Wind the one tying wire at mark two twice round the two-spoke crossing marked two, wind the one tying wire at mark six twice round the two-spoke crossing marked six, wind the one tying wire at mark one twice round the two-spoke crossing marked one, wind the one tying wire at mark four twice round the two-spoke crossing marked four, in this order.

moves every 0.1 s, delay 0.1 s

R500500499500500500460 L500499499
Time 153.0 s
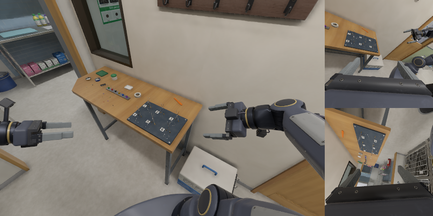C545 R543596335434562542468527409110e555533241 L417591323579545542560456433110e412534239

R496503504499497499460
R488508512497493496460
R479515522495488493500 L501500500
R471521529494484490460
R467524533494482487460
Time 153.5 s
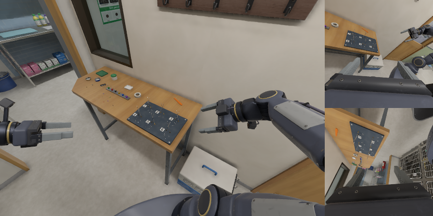C545 R537600342434569531481524405082e560532249 L417591323579545542560456433110e412534239

R467524534496482485460
R466524535497481482460
R466524534498481481467
R465524534500481480500
R466523533502482480500
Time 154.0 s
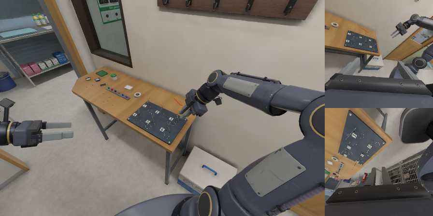C545 R519613359452587505520517403013e571535282 L417591323579545542560456433110e412534238

R466521533504481479500
R466520533506481478500
R465520534508480477500
R464519534510479476500
R463518535512478476500
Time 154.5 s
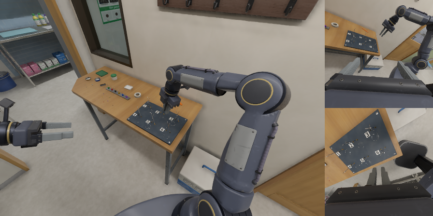C545 R501624377487599502557509418013e559545313 L417591323579545542560456433110e412534238

R462516534515479477500
R467513529515481480500
R474509522512485485500
R484505515508490490500
hold
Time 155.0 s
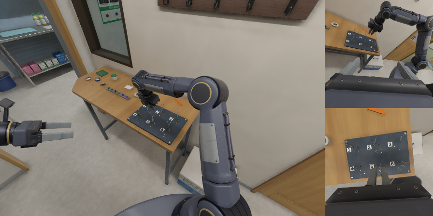C545 R484631392517596524582500442013e532554326 L418591323579545542560456433110e412534238

R501499501502499499500
hold
hold
R504502501501497500500
R508505504502493499500
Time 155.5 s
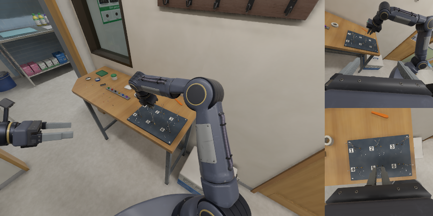C545 R483632393518595527583500444013e529555327 L418591323579545542560456433110e412534238

R512510507503489499500
R513515509505484498500
R514520510506482498500
R514525510506481498500e516503505
R515527510503487499500
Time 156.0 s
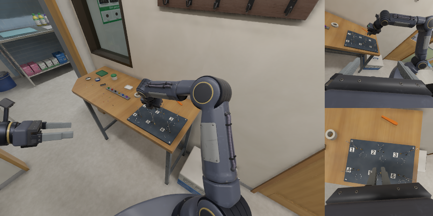C545 R489639397513592538594501466013e534554327 L418591323579545542560456433110e412534238

R515529509499495501500
R514527508495504504500
R512523506491511505500
R510519505490515506500
R509518503489516506500
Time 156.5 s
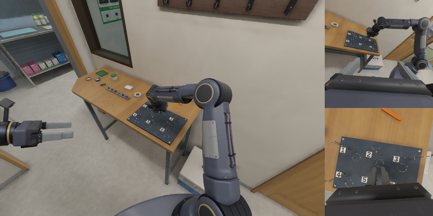C545 R495653402510595531593502464013e538560332 L418591323579545542560456433110e412534238

R508517503490516506500
R507516502490516506500
R506515501489515506500
R505514501489515506500
R504512500491514506500
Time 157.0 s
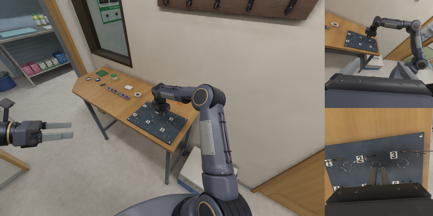C545 R498662403505599510579502439013e539571339 L418591323579545542560456433110e412534238

R502509499493512505500
R501509499495508503500
R501513499
R501514499
R501511499
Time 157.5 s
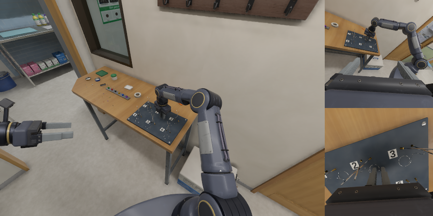C545 R499668403500600500569500428013e540578343 L418591323579545542560456433110e412534238

R501507500
hold
hold
R501503499500500500487
hold
hold
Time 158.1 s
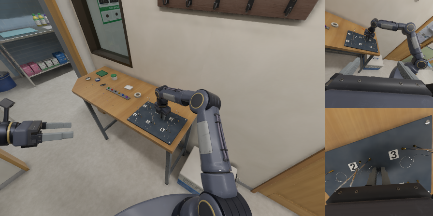C545 R499670404500600500569500428013e539579344 L417591323579545542560456433110e412534238

hold
hold
R501499499501499499500
R501492499502499498500e501497499
R502482497504498496500
